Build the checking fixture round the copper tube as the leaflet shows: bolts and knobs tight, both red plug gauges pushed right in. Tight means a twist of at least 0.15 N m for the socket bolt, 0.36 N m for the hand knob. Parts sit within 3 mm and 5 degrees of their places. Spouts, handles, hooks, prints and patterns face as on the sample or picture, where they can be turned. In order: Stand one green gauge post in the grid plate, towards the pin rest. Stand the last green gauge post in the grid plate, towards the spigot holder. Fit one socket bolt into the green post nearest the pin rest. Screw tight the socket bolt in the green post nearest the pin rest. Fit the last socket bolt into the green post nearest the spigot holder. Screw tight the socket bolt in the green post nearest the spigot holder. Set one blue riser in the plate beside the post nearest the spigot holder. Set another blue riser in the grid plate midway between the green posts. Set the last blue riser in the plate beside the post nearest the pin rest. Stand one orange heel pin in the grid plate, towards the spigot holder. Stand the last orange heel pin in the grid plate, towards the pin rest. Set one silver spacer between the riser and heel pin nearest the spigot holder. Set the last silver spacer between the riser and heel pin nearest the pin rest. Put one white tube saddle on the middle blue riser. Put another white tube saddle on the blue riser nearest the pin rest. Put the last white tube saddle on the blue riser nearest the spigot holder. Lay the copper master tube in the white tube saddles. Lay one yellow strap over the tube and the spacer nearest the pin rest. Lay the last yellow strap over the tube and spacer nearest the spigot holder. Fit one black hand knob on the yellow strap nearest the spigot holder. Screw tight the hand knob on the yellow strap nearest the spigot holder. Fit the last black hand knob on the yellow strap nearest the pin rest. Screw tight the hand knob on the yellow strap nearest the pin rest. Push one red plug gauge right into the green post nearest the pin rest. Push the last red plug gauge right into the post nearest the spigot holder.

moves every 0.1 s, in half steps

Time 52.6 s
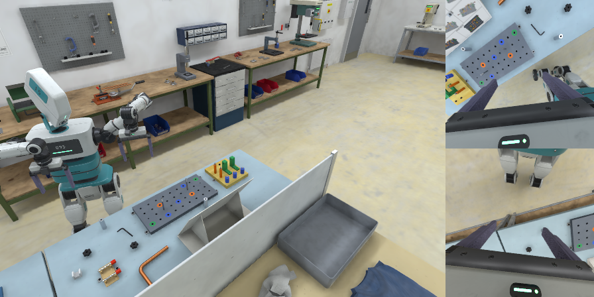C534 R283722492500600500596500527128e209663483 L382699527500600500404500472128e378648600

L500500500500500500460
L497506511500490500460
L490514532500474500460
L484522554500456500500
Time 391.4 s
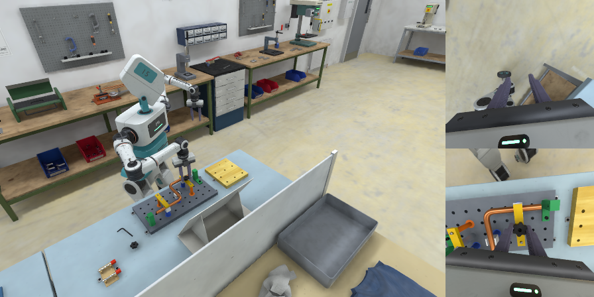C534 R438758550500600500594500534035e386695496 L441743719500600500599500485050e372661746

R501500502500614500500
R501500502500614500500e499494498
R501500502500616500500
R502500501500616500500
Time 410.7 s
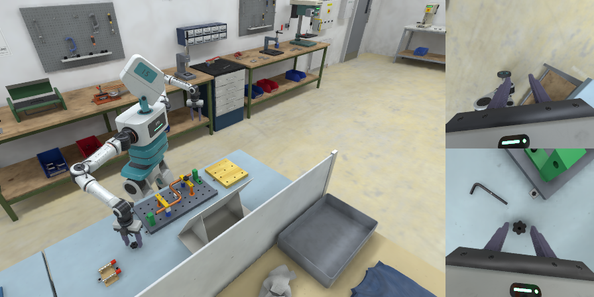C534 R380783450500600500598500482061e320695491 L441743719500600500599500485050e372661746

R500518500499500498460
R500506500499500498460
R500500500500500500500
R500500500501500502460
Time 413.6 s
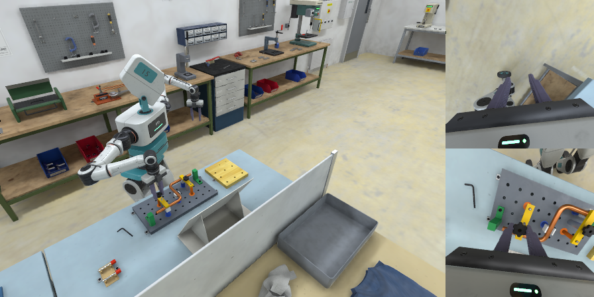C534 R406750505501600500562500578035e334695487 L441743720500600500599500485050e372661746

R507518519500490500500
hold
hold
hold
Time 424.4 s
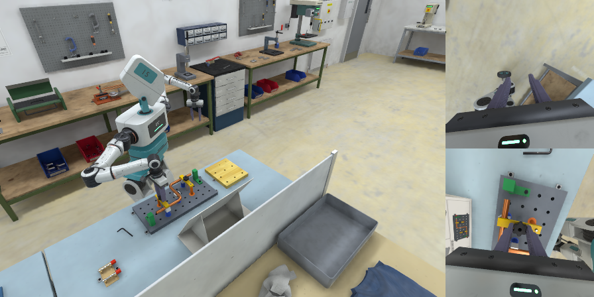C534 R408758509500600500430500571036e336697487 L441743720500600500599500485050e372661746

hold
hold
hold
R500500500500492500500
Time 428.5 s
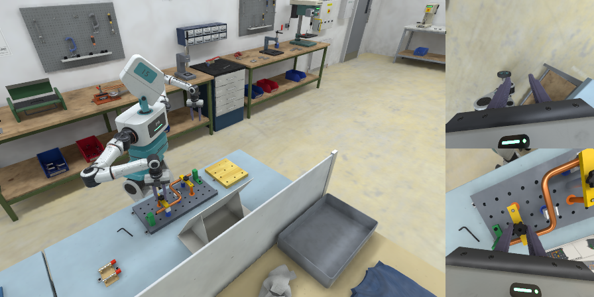C534 R408758508500600500600500507036e336697487 L441743719500600500599500485050e372661746

R503500503500614500500
R503500503500614500500
R503500503500616500500
R505500503500616500500
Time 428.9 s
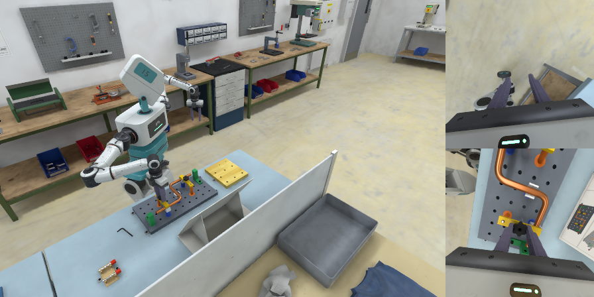C534 R407758508500600500570500428036e336697487 L441743719500600500599500485050e372661746

R505500503500614500500
R504500501500614500500
R504500501500616500500
R506500500500616500500
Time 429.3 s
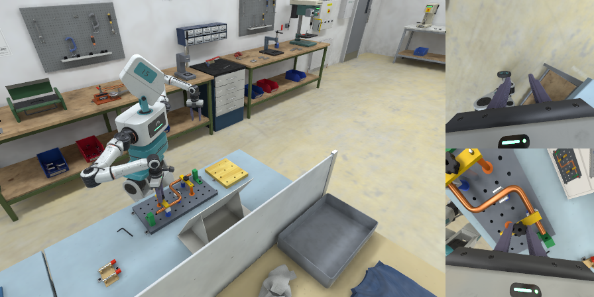C534 R407758509500600500490500401036e336697487 L441743720500600500599500485050e372661746

R506500500500614500500
R506500498500614500500
R506500498500616500500e502494499 Le499500498
R506500498500616500500
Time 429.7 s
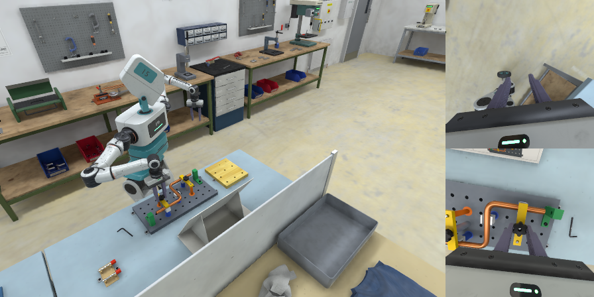C534 R407758509500600500418500443036e336697487 L441743720500600500599500485050e372661746

R505500496500616500500
R503500497500616500500
R503500497500616500500
R503500497500616500500
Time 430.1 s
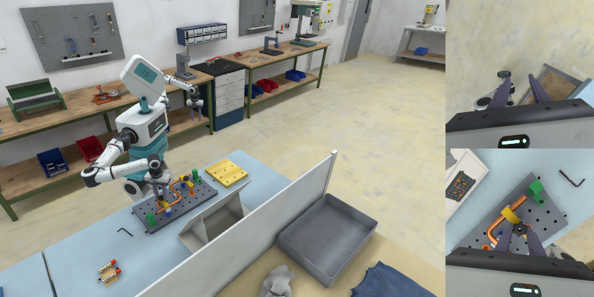C534 R408758509500600500404500527036e336697487 L441743720500600500599500485050e372661746

R501500498500608500500
R501500498500566500500
R501500498500524500500
hold
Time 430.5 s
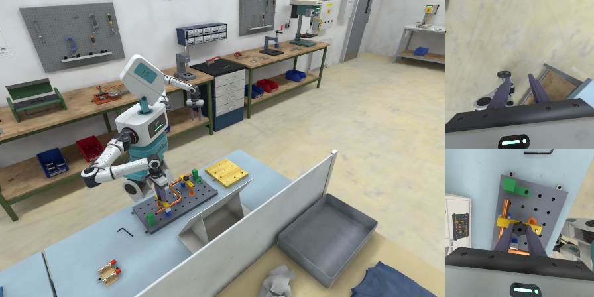C534 R408758509500600500430500571036e336697487 L441743720500600500599500485050e372661746

hold
R499500498500500500510
hold
hold
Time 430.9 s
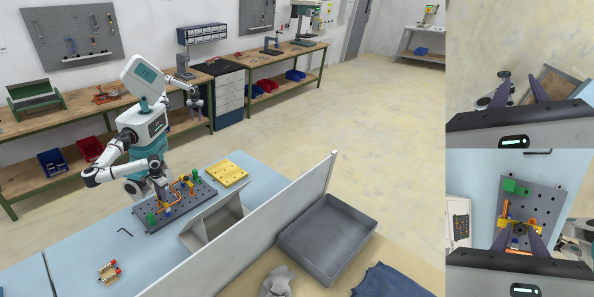C534 R408758509500600500430500572046e336697487 L441743720500600500599500485050e372661746

hold
R500500500500490500500
R500500500500450500500
R500500500500408500500
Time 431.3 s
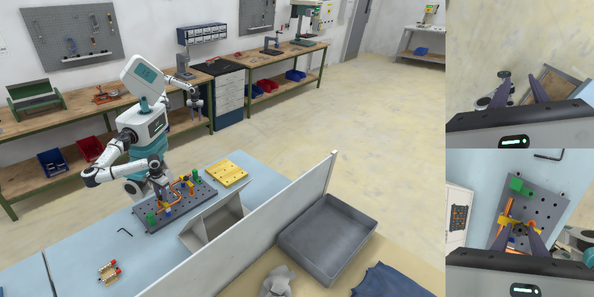C534 R408758508500600500414500551046e336697487 L441743720500600500599500485050e372661746

R500500500500390500500
R500500500500386500500
R500500500500384500500
R500500500500384500500
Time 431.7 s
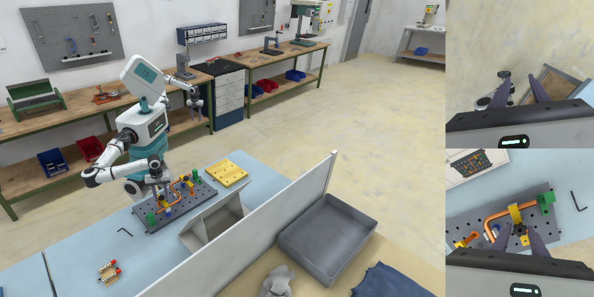C534 R408758508500600500405500468046e336697487 L441743720500600500599500485050e372661746

R500500500500386500500
R500500500500386500500e498492501 Le499500498
R500500500500384500500
R502498499501384498500
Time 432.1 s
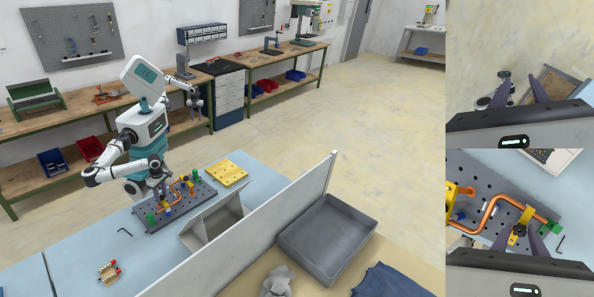C534 R408758508500600500454500411046e336697487 L441743720500600500599500485050e372661746

R500502500502384499500
R500502500500386500500
R500500500500386500500
R500498500500384500500
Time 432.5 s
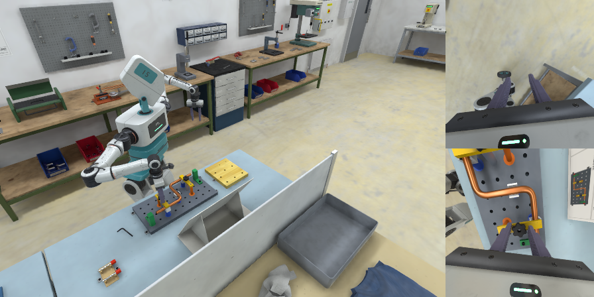C534 R408758508500600500548500412046e336697487 L441743720500600500599500485050e372661746

R500500500500384500500
R500500500500386500500
R500500500500386500500
R500500500500386500500
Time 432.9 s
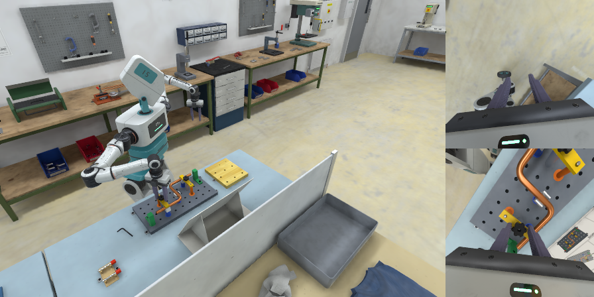C534 R408758508500600500598500481046e336697487 L441743720500600500599500485050e372661746

R500500500500384500500
R500500500500384500500
R500500500500386500500
R500500500500386500500
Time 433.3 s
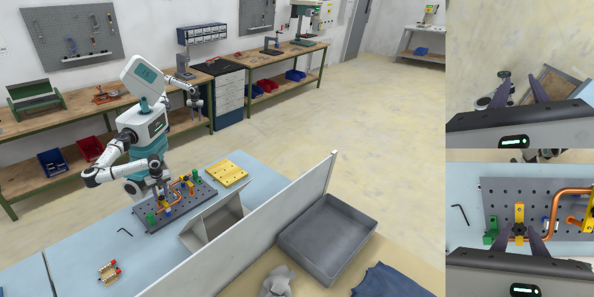C534 R408758508500600500584500554046e336697487 L441743720500600500599500485050e372661746

R500500500500384500500
R500500500500392500460e501494498
R500500500500434500460 Le501506502
R500500500500478500460
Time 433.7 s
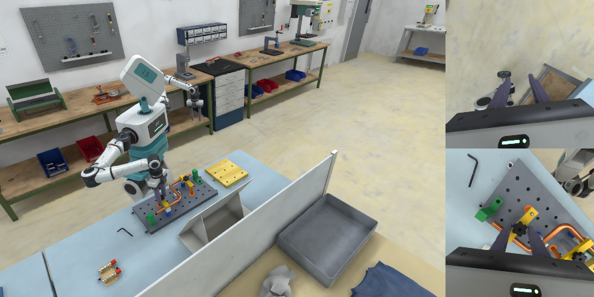C534 R408758508500600500528500596046e336697487 L441743720500600500599500485050e372661746

hold
R500500500500500500460
hold
R500500500500508500500
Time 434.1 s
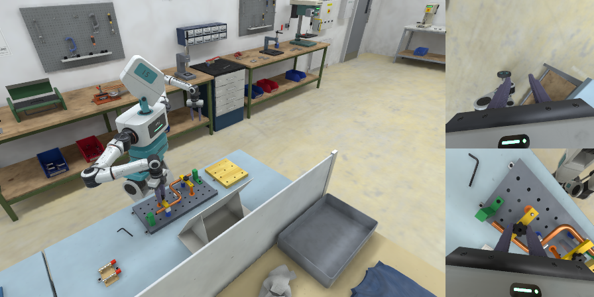C534 R408758508500600500527500596035e336697487 L441743720500600500599500485050e372662746

R500500500500548500500
R500500500500592500500
R500500500500612500500
R501500502500614500500e501496498
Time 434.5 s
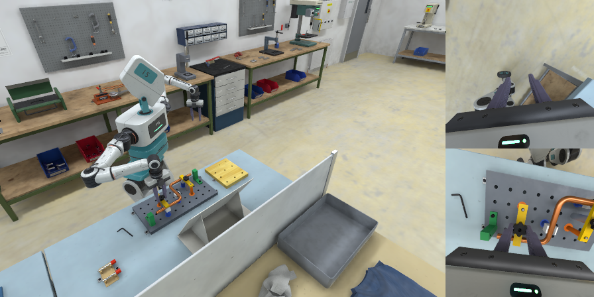C534 R408759508500600500581500558035e336698487 L441743719500600500599500485050e372662746

R501500502500614500500
R501500502500616500500
R501500502500616500500
R502500501500614500500
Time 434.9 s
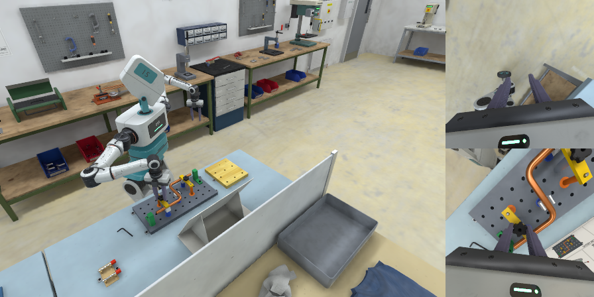C534 R407759508500600500597500475035e336697487 L441743719500600500599500485050e372662746

R502500501500614500500
R502500501500616500500
R502500501500616500500
R504500501500614500500
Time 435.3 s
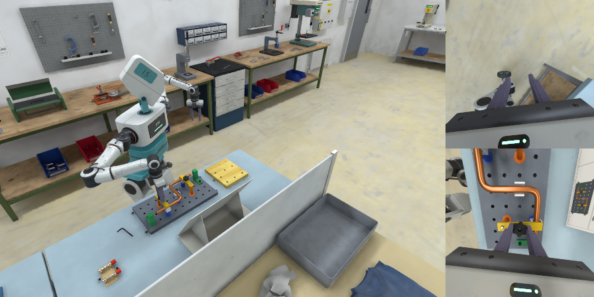C534 R407759508500600500543500410035e336697487 L441743720500600500599500485050e372662746

R504500501500614500500
R504500501500616500500e506496498
R504500501500616500500
R504500499500614500500
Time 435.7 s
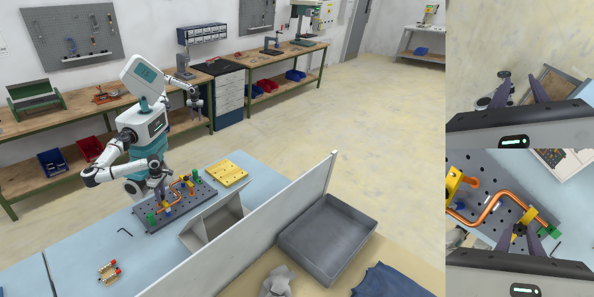C534 R407759509500600500459500409035e336697487 L441743720500600500599500485050e372661746

R504500499500614500500
R504500499500616500500
R504500499500616500500
R504500499500616500500
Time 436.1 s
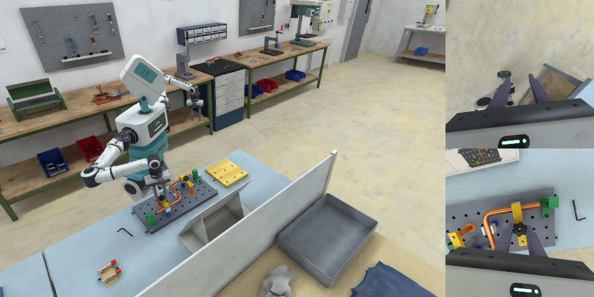C534 R407759509500600500404500473035e336697487 L441743720500600500599500485050e372661746

R503500497500616500500
R503500497500616500500
R503500497500616500500
R501500498500606500500
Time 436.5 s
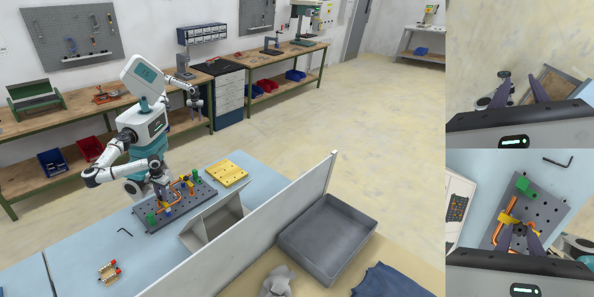C534 R408759509500600500417500556035e336698487 L441743720500600500599500485050e372661746

R501500498500566500500
R501500498500524500500
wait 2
R501500498500500500511
hold
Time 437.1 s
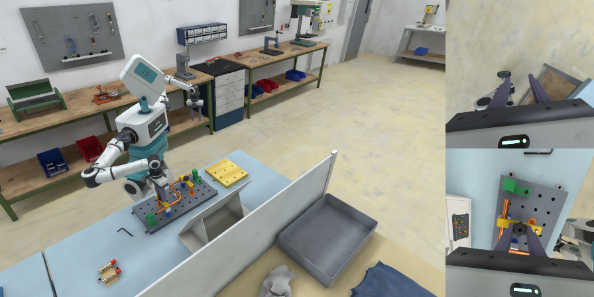C534 R408759509500600500430500571035e336698487 L441743720500600500599500485050e372661746

hold
hold
R500500500
hold
